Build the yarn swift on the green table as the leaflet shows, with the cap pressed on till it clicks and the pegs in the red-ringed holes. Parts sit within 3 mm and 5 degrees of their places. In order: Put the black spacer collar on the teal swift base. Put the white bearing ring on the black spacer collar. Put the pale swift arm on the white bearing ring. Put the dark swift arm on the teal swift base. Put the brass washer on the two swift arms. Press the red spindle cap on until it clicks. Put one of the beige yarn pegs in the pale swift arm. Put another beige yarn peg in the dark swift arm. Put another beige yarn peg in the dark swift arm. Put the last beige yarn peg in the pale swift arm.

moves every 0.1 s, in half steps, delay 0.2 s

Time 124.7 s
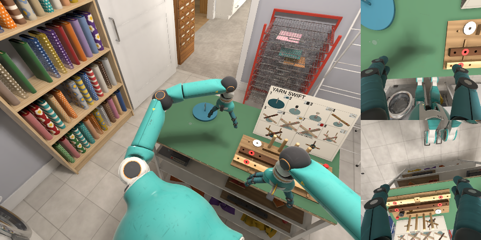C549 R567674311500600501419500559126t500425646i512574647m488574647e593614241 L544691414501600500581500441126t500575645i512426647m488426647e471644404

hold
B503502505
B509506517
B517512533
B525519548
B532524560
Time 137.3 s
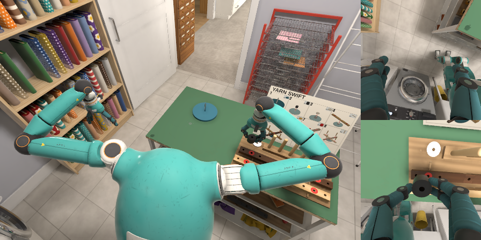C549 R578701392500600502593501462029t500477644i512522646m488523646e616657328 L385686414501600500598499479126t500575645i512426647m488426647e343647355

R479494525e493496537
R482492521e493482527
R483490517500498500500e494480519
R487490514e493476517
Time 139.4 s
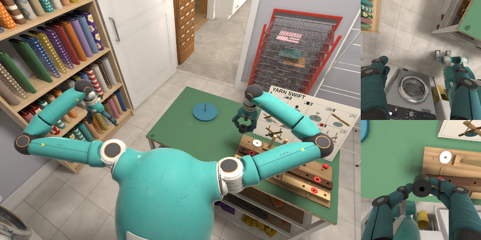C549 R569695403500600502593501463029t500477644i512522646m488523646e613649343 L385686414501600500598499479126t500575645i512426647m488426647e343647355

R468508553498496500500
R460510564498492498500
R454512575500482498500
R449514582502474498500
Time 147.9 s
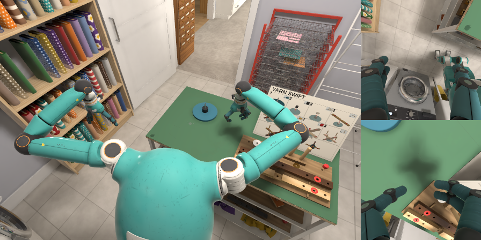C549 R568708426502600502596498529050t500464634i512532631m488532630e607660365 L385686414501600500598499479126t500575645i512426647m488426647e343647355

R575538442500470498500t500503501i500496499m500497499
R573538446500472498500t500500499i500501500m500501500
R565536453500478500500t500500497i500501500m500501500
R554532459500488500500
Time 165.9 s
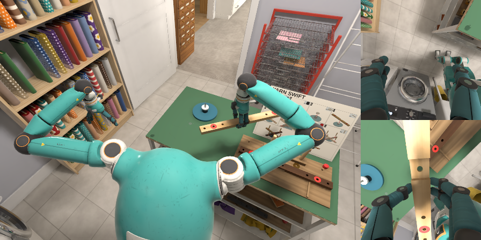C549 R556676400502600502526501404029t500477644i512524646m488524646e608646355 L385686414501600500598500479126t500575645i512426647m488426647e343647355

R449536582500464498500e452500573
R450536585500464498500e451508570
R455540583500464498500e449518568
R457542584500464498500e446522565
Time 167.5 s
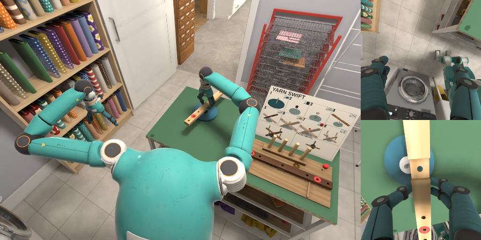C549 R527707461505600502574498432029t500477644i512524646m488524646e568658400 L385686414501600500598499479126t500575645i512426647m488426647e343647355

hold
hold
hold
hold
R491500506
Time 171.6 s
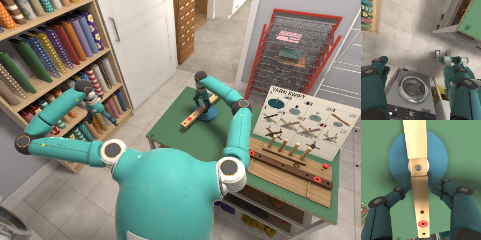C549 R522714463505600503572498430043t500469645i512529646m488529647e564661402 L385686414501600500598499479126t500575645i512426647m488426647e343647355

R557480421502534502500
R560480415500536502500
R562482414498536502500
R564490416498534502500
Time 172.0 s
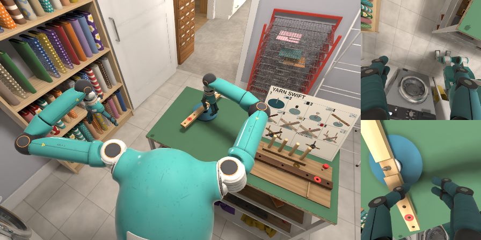C549 R534710447505600503553500415043t500469645i512530646m488530647e583658391 L385686414501600500598499479126t500575645i512426647m488426647e343647355

R566496418500536502500e570484429
R567500419500536502500
R567502419500536502500
R567508419498536502500
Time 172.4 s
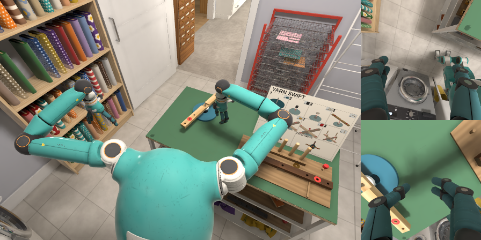C549 R546708431504600503533501406043t500469645i512530646m488530647e595656380 L385686414501600500598499479126t500575645i512426647m488426647e343647355

R567508421498536502500
R569510421500534502500
R569512421500534502500
R571516421500536502500
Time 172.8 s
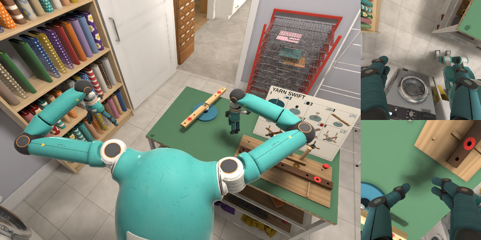C549 R561710414503600502507501400043t500469645i512530646m488530647e608654361 L385686414501600500598499479126t500575645i512426647m488426647e343647355

R571516423500536502500
R571516421498536502500
R571516423498534502500
R572516426500534500500
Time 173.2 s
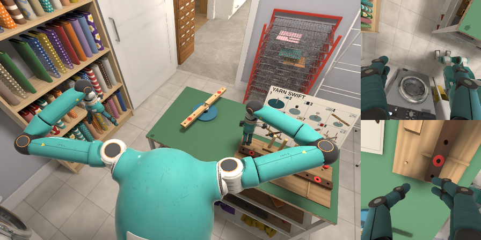C549 R578714395502600501477501403043t500469645i512530646m488530647e614648330 L385686414501600500598499479126t500575645i512426647m488426647e343647355

R574516426500534502500
R575514432500528502500e477474411
R576514439500522500500e477482425
R567512453500512500500
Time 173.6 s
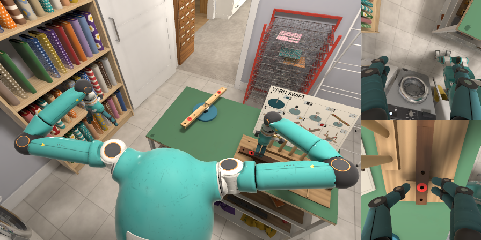C549 R591717381501600500456500410043t500469645i512530646m488530647e612643314 L385686414501600500598499479126t500575645i512426647m488426647e343647355

R559512468
R546508480 L500500500
R533504486
R516502493
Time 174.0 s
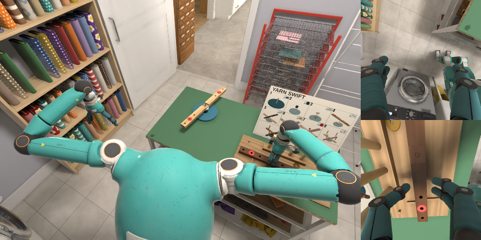C549 R605720373500600501449501414043t500469645i512530646m488530647e608639301 L385686414501600500598499479126t500575645i512426647m488426647e343647355

R507502497
hold
hold
hold
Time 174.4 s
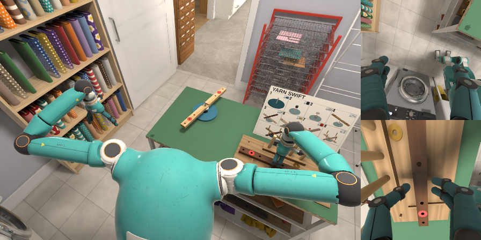C549 R609720371500600501450501414043t500469645i512530646m488530647e607639300 L385686414501600500598499479126t500575645i512426647m488426647e343647355

R500514500
R500530500
R500536500500500502500
R500534500
R500528500
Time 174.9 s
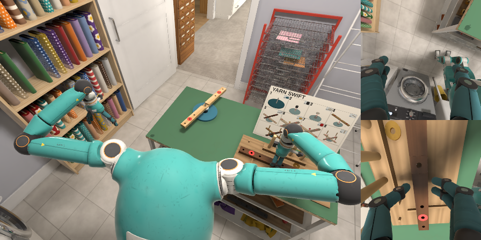C549 R609724371500600500450501414043t500469645i512530646m488530647e607639301 L385686414501600500598499479126t500575645i512426647m488426647e343647355

R500520500
hold
hold
hold
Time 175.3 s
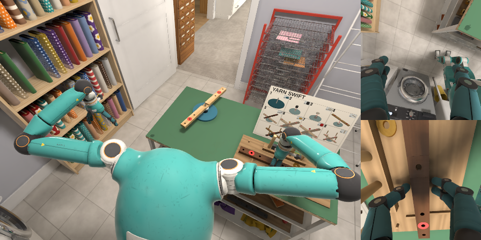C549 R609730371499600500449500414043t500469645i512530646m488530647e608640303 L385686414501600500598499479126t500575645i512426647m488426647e343647355

Rt500508500i500492501m500491500
Rt500512500i500489501m500488500
Rt500503500i500499500m500498499
Rt500508497i500496498m500494497
Rt500520492i500487495m500485494
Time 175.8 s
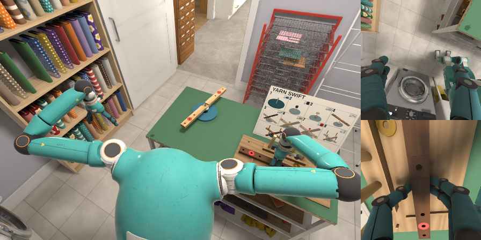C549 R609730371500600500449500414033t500474646i512524647m488524648e608640303 L385686414501600500598499479126t500575645i512426647m488426647e343647355

Rt500530486i500477492m500476491
R500488500i500478492
R500468500t500530486i500476491m500474490
R500444502t500529486
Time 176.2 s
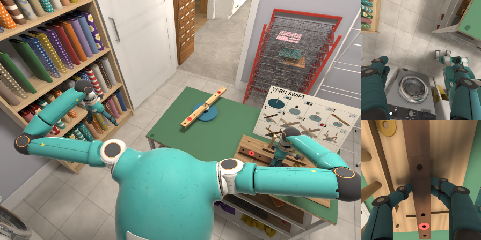C549 R609730371499600500450500414030t500477645i512524646m488524646e608640303 L385686414501600500598499479126t500575645i512426647m488426647e343647355

R500424502e490498474
R500414502502492500500m500474491e490502476
R498414502502480500500
R493420503500470500500
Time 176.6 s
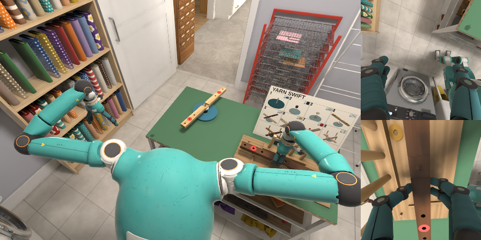C549 R609717371500600501450501413029t500477644i512523646m488524646e607639300 L385686414501600500598499479126t500575645i512426647m488426647e343647355

R491424504500466500500
R489428506500464500500
R487428506500462500500
R482430509500462502500e510510512
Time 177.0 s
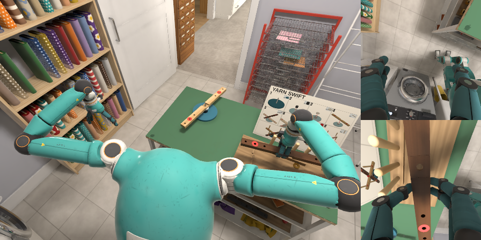C549 R607700372499600502471502404029t500477644i512523646m488524646e605638296 L385686414501600500598499479126t500575645i512426647m488426647e343647355

R478430510500462502500
R471434513500462500500
R465438514500462500500
R458444517502464500500
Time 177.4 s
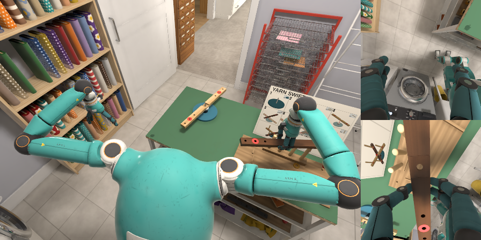C549 R602683374498600502502502400029t500477644i512523646m488524646e607640300 L385686414501600500598499479126t500575645i512426647m488426647e343647355

R452448520502464500500
R445458523500462500500
R439470526500462500500
R436480527502464500500
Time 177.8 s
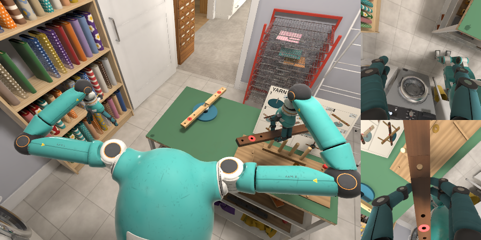C549 R594673377498600502526503404029t500477644i512523646m488524646e609641306 L385686413501600500598499479126t500575645i512426647m488426647e343647355

R434486529502464500500
R435490533502462500500
R434494537502462500500
R438498540502462500500
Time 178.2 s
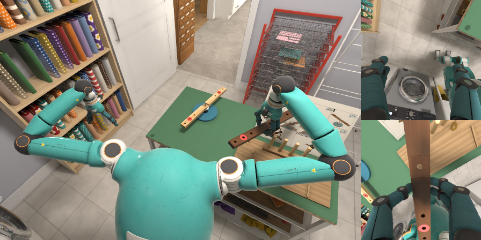C549 R580669383498600503552503415029t500477644i512523646m488524646e612642319 L385686413501600500598499479126t500575645i512426647m488426647e343647355

R440500542502462498500e494502580
R441502546502462498500e487498581
R444504549502464500500
R450506552502464500500
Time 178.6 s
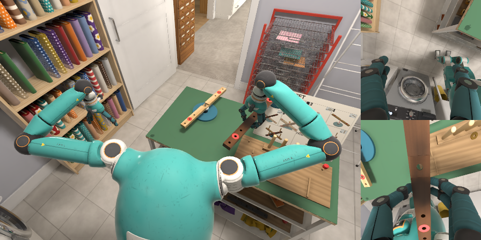C549 R567669391498600503574504433029t500477644i512523646m488524646e612643337 L385686414501600500598500479126t500575645i512426647m488426647e343647355

R454508555502462500500
R455512557502462500500e474500566
R461514560502462498500e474494556
R464514563502462498500e473490550
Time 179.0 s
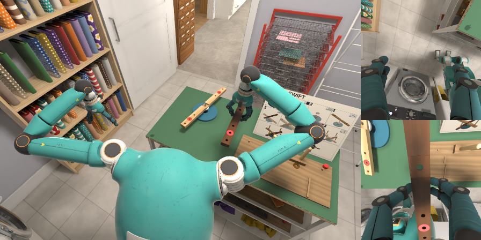C549 R556670403497600503590504456029t500477644i512523646m488524646e608644354 L385686414501600500598500479126t500575645i512426647m488426647e343647355

R466516563502464500500e471494550
R468520563504464499500
R471522562504462499500
R471526562502462498500e470504543
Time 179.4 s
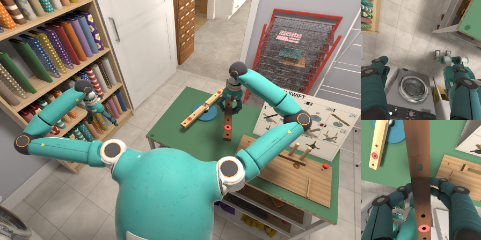C549 R548674416497600503598504482029t500477644i512523646m488524646e602642366 L385686414501600500598499479126t500575645i512426647m488426647e343647355

R471528562502462498500e469496537
R471528560504462499500
R473530558504464501500
R476536557502464500500
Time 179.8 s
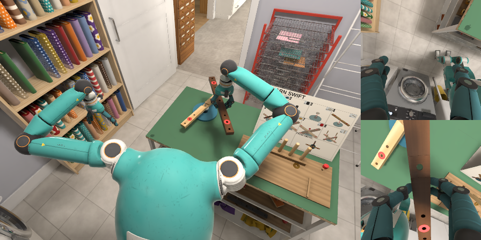C549 R541680431497600504599502514029t500477644i512523646m488524646e593644378 L385686414501600500598499479126t500575645i512426647m488426647e343647355

R478540555502462498500
R478542553504462499500
R479544551504462499500
R481548549504462499500
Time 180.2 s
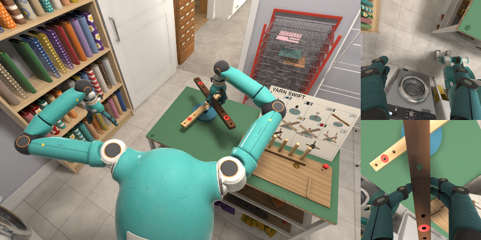C549 R536689444497600504591502541029t500477644i512523646m488524646e586649387 L385686414501600500598499479126t500575645i512426647m488426647e343647355

R483550550504464499500
R483550548502464498500
R484550544502464498500
R488544534502472498500
